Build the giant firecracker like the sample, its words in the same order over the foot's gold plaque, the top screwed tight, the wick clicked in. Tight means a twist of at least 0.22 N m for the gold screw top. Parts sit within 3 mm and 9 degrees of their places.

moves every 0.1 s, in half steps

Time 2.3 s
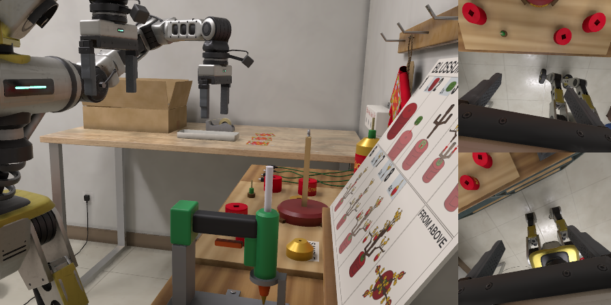C511 R444511449500600500460500408110e421469381 L493529518500600500460500408110e442473569

hold
B505500502
B518500507
B534500513
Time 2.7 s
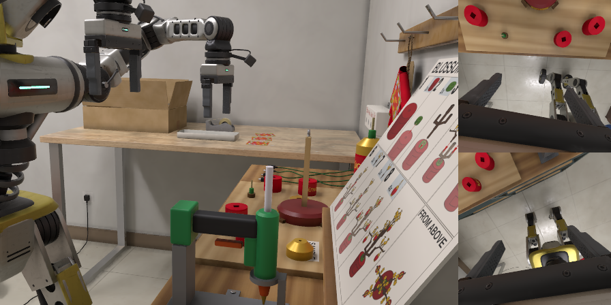C511 R447511448501600500461500408110e425469380 L495529518500600500461500408110e444473568

B545501517
B549501518
B544501516
B532500512
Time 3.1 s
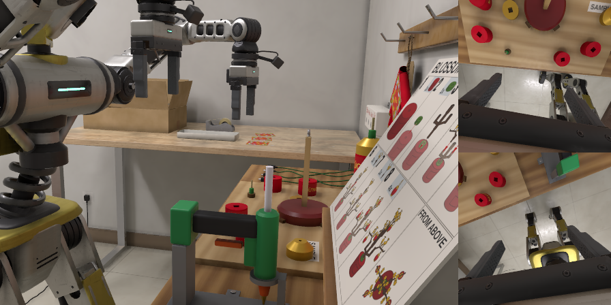C511 R469511444500600500466500406110e448469375 L513529516500600500466500406110e457473564

B516500506
hold
hold
hold
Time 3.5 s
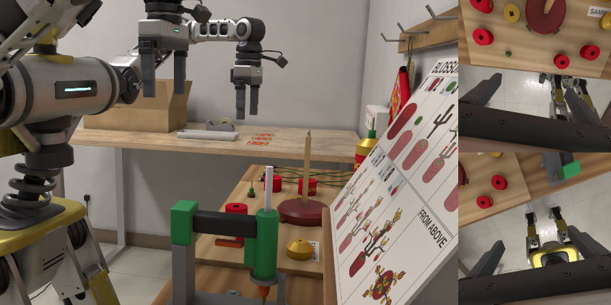C511 R471511443500600500467500406110e453469374 L514529516500600500467500406110e460473563

hold
hold
hold
hold
L502500502
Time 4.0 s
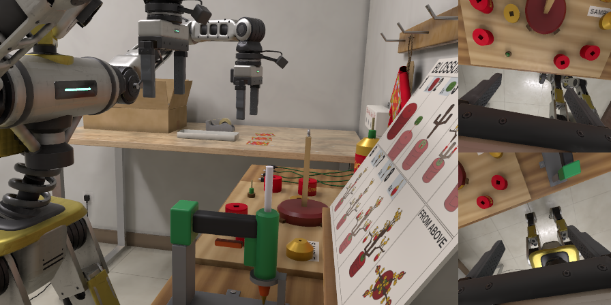C511 R471511443500600500467500406110e453469374 L514529516500600500467500406110e459473563

L507498507498502498500
L514498519494504497500e493512511
L521496530490506497500e490520515
L528496541487508495500e488528519
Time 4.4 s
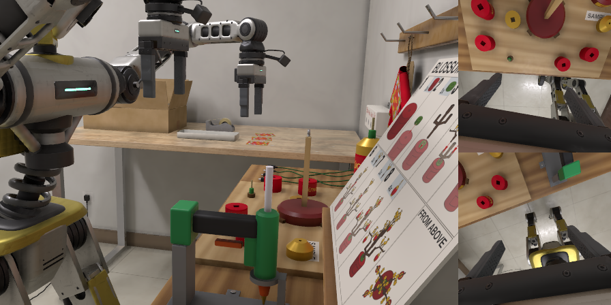C511 R471511443500600500467500406110e453469374 L518528521502600494463495407110e458476565

L536500551485510492500e486538524
L538506558483514490500e489546525
L539514564481518490500e493556525
L541524566481520490500e498558520
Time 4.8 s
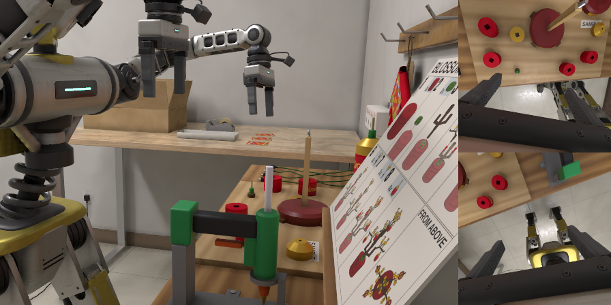C511 R471511443500600500467500406110e453469374 L526530535508597479452485413110e456486571

L541536564483524488500e504562516
L540548558482528486500e511566511
L541556548484532486500e519572506
L540562538486536485500e528566499
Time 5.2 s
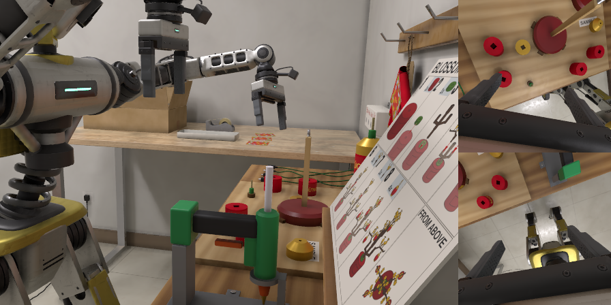C511 R471511443500600500467500406110e453469374 L534540546511593466435481426110e458502574

L541566522488540485500
L541566510492540485500e539554484
L540560500496542484500e542542479
L539552492498542484500e544530475
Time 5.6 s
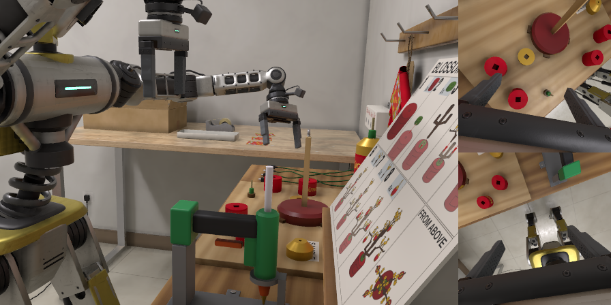C511 R471511443500600500467500406110e453468374 L544555549508589455412486455110e467513570

L539540486500540484500e543526471
L534532482501536486500e539518472
L528526483503532488500e533510474
L525516485503528488500e528504479
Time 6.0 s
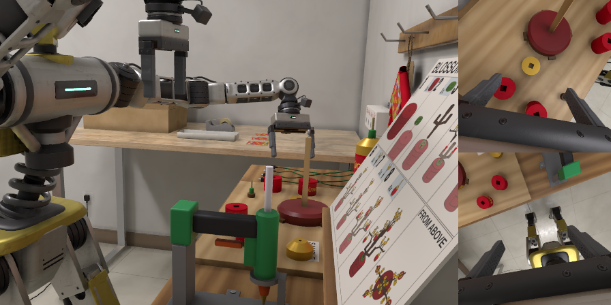C511 R471511443500600500467500406110e453469374 L551562545505589454402495481110e476518564

L519512490503522490500e522500484
L515506492503514494500e517500486
L508502495502508496500
hold
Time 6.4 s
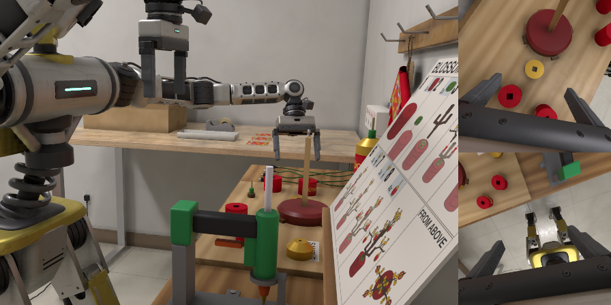C511 R471511443500600500467500406110e453469374 L554563544504589455400500491110e480518561

L500500500500500500500
hold
hold
R494500483 L501514490494502499470
R486500461 L502532480486504499500
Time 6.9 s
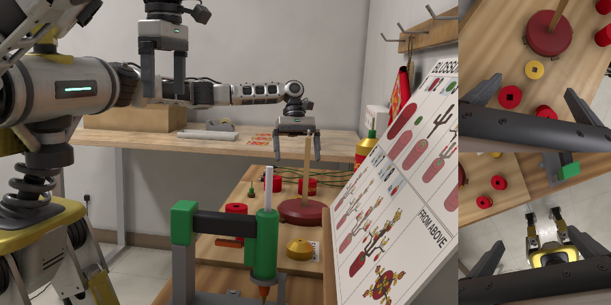C511 R471511443500600500467500406110e452469373 L554564543504589454400500491109e480518560

R477500434 L502552464476508501500
R469498415 L501568454470510499500
R466498405 L501580454476508499500
R466500403e441520418 L502584460484506500496
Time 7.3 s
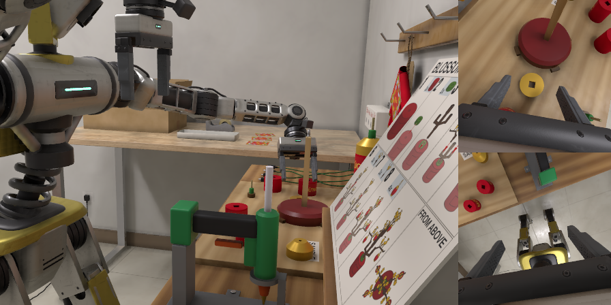C511 R464511425501600501467501406110e445473357 L555579534501578437400499498080e484527555

R466500403e433522423 L501568476
R466498403e428524427 L499544492
R464498403e415518435 L500522500
R464498403e409522441 L502510500500500498474
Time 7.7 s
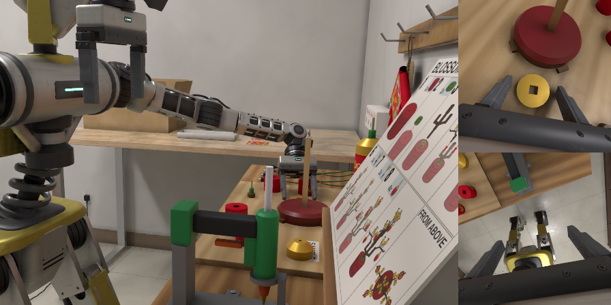C511 R457511403500600501467501406110e428477340 L555590531500575434400499499076e486532550

R466498403e416534449 L500504500
R468498409e417532458 L500498500
R475500430e427518474 L500482500
R483500454 L500460500500496500494
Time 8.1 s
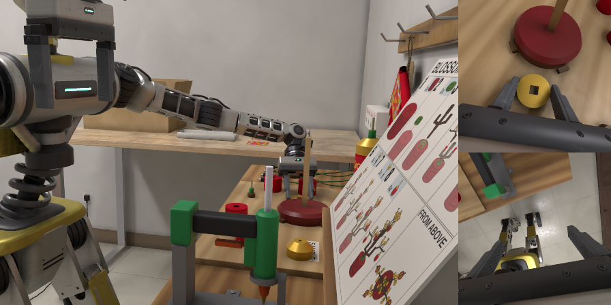C511 R450511384500600501467501406110e409484330 L555589530501575434400500499055e486531551

R492498477 L501432494500486500500
L503410486500476500500e460454557
L502402482500470500500
L502404480498466500500
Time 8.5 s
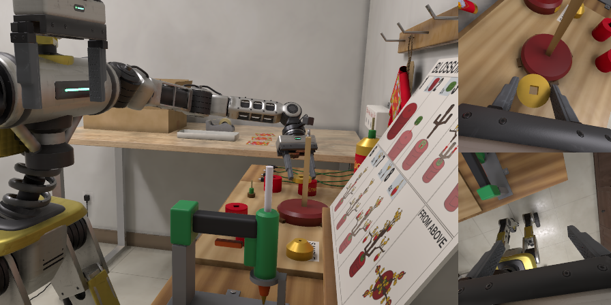C511 R449511381500600500467500406110e407485330 L555571528512576436402500483055e477523562

L504406477498464500500
L504406479498464500500
L504406479498466502500
L504408477500464502500
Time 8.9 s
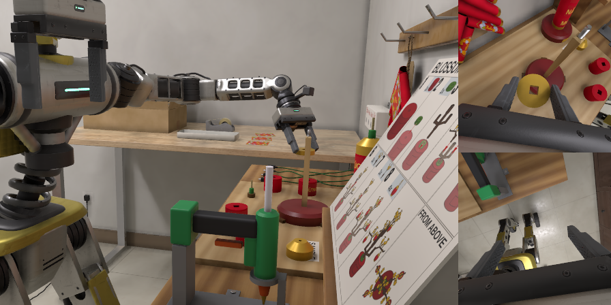C511 R449511381500600500467500406110e407485330 L556550523528576441410500457055e470515568

L502414478500464500500
L502422478498464500500
L501434476498464500500
L501444472500464500500
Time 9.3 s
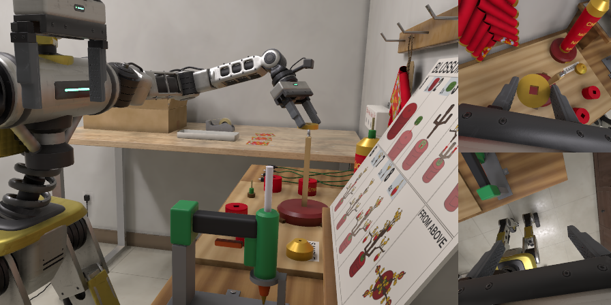C511 R449511381500600500467500406110e407485330 L557532518544575451425500433055e468511569

L499456470500464500500
L497468468500464502500
L494480466498464502500
L494488464498464500500
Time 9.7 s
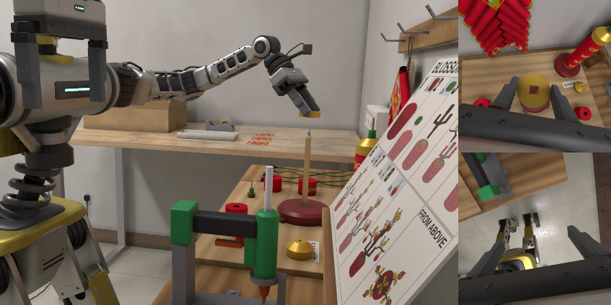C511 R449511381500600500467500406110e407485330 L556525512554576463444500417055e471512568

L494498464500464500500
L494506464500466500500
L495508470500474500500e526502481
L496504480498482500500e517496488
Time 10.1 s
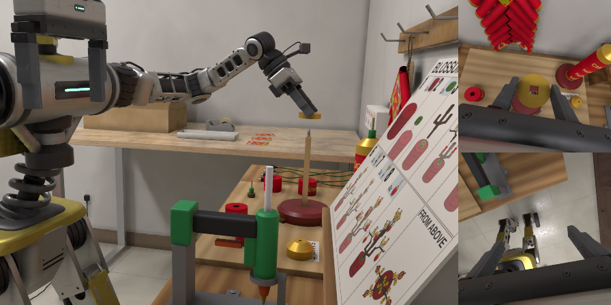C511 R449511381500600500467500406110e407485330 L555525504562576478467500406055e477513564

L497502490498490500500e507502493
R500500500 Le504500498
hold
hold
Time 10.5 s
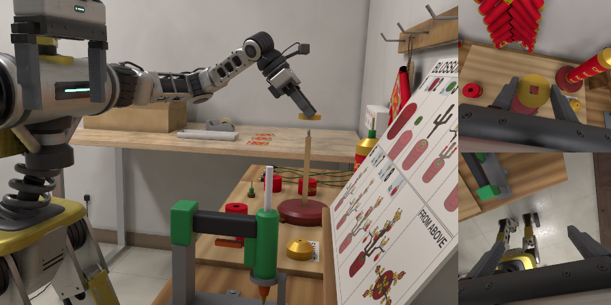C511 R449511381500600500467500406110e407485330 L554525502563575482473500404055e478513563

hold
hold
L500518500
L500538500
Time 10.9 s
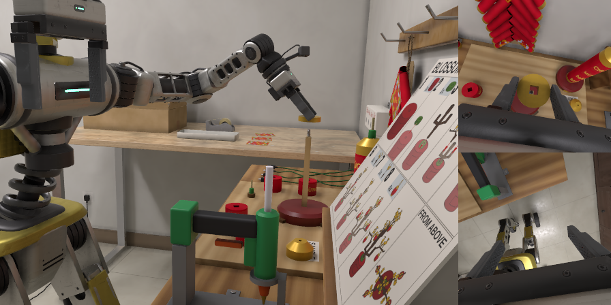C511 R449511381500600500467500406110e407485330 L554528502563576482473500404055e477513563

L502548500
L500550500
L500542500
L500534500
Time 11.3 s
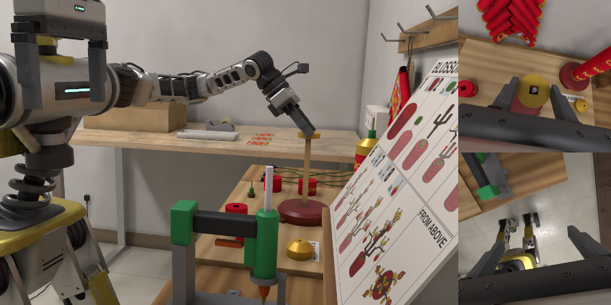C511 R449511381500600500467500406110e407485330 L555538502563575482473500404055e475514565

L500548500
L500580500
L500590500
L500594500
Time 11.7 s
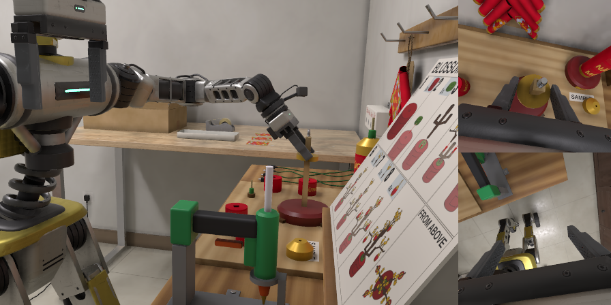C511 R449511381500600500467500406110e407485330 L555554502563575482473500404055e473516566

L500596500
L500596500
L500592500
L500584500
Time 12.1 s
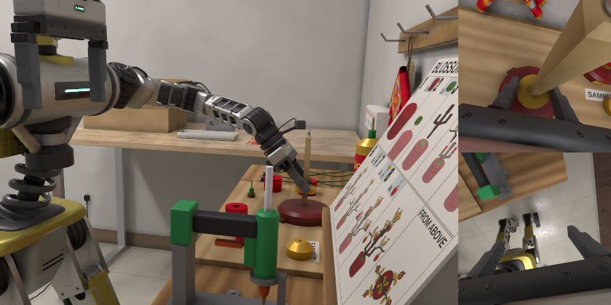C511 R449511381500600500467500406110e407485330 L555575502563575482473500404055e473521566

L500562500
L500538500
L498520500
L500508500500498500525
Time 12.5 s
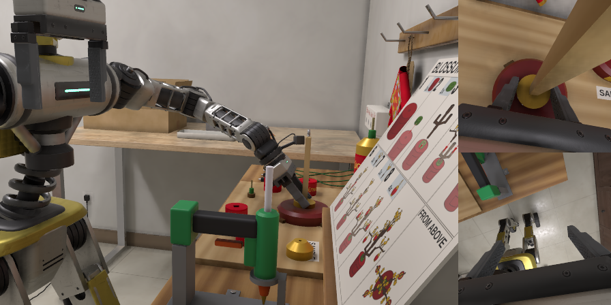C511 R449511381500600500467500406110e407485330 L555583502564575482473500404056e473524564

hold
hold
hold
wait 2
L485488506
